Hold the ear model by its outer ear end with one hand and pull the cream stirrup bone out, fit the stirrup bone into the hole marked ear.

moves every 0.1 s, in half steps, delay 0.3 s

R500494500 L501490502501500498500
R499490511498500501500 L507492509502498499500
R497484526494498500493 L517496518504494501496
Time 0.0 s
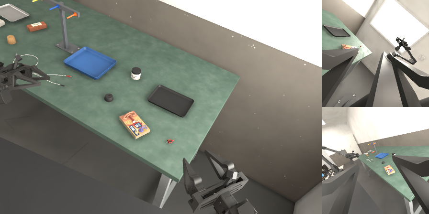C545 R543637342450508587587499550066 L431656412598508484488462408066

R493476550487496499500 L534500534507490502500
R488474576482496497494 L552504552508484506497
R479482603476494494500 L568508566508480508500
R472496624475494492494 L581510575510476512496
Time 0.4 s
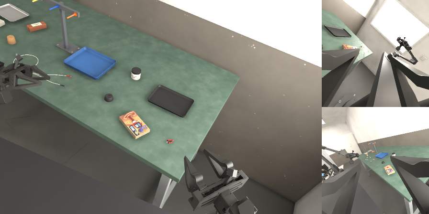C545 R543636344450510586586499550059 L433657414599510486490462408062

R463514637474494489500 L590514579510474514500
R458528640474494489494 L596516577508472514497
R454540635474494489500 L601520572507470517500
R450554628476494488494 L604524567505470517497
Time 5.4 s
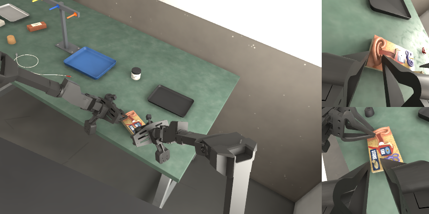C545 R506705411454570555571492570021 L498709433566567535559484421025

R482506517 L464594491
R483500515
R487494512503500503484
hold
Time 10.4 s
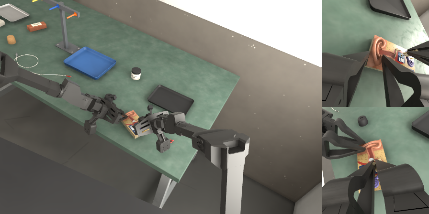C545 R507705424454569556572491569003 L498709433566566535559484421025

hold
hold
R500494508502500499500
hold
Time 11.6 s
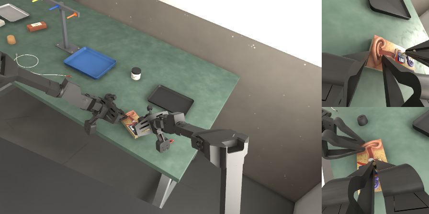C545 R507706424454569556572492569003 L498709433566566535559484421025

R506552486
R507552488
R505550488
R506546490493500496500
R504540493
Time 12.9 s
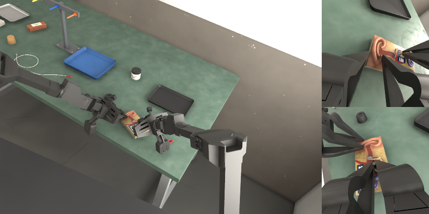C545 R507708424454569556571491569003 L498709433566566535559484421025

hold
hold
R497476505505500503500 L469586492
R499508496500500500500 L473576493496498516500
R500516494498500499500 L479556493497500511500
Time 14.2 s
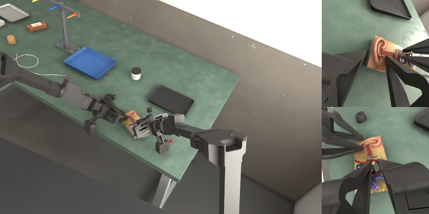C545 R507708424454569556572492569014 L497709433566566536559484421037

R502428501509500504500 L504408499503500489500
R507404496 L496384495
R513382488511498503516 L489368491503500487504
R525372479 L477366484
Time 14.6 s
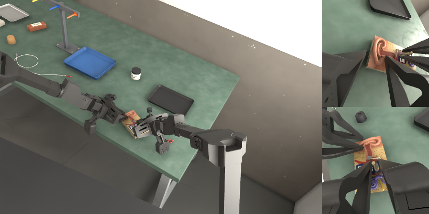C545 R507709423455570555572492569014 L497709433566567536558485420037

R533370468511498503517 L466368476501500489506
R535378463 L460376474
R534392464 L460386474
R529408469509500502500 L465400479
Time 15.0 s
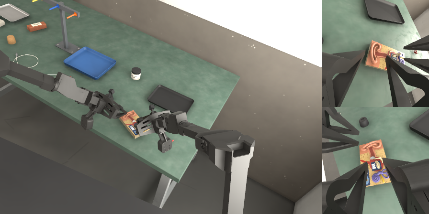C545 R509699420454569556572492569043 L494698431567566536558485420046

R523422477 L472416483
R515436486 L482430488
hold
hold
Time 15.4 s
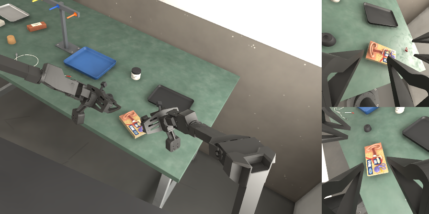C545 R514689414454569556572492569046 L488688428567565535558484420046

hold
hold
hold
hold
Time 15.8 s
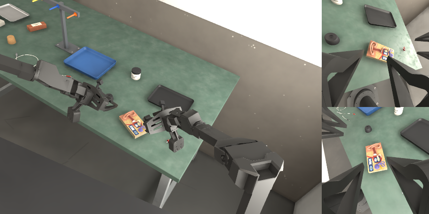C545 R516687413454569556572491569046 L486686427567566535558484420046

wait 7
L504452499504500491500
hold
hold
hold
hold
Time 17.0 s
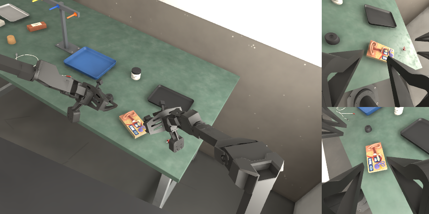C545 R516687413454569556572491569046 L486686427567565536558484420046

hold
hold
hold
hold
hold
hold
hold
hold
hold
hold
hold
hold
hold
hold
hold
hold
hold
hold
hold
hold
hold
hold
hold
hold
hold
hold
hold
hold
hold
L504454499
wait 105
done
